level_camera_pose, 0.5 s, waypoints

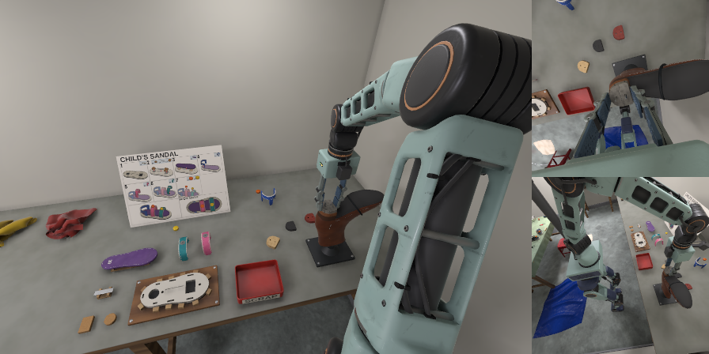R 196 517 536, -1 100 0, 98 1 22, 46. Base. Camera 782, 0 61 79, 100 0 0
R549629384499600500598501522046 B500500500

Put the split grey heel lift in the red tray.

R549627384500600500598500522042
